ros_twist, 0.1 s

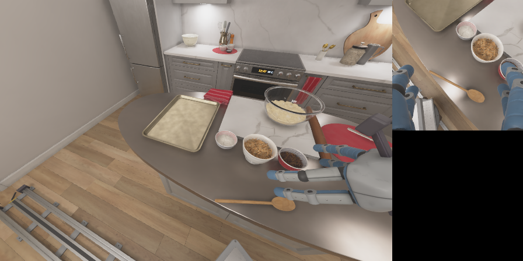R 487 221 292, 16 60 -79, 98 -22 4, 126, tips 18 -74 147, 18 74 147, -18 74 147, -18 -74 147. Base. Head 52 45. Camera 217 253 554, 44 55 -71, 78 -62 0

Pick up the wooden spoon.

twist: {linear: {x: 0.000, y: 0.000, z: 0.000}, angular: {x: 0.00, y: 0.00, z: 0.00}}
gripper: {position: 0.126}
thumb: {thumb_x: 0.000, thumb_y: 0.000, thumb_z: 0.000}
index: {index_x: 0.000, index_y: 0.000, index_z: 0.000}
middle: {middle_x: 0.000, middle_y: 0.000, middle_z: 0.000}
ring: {ring_x: 0.000, ring_y: 0.000, ring_z: 0.000}
cmd_vel: {linear: {x: 0.112, y: -0.242}, angular: {z: 0.57}}
head: {pan: 0.00, tilt: 0.00}
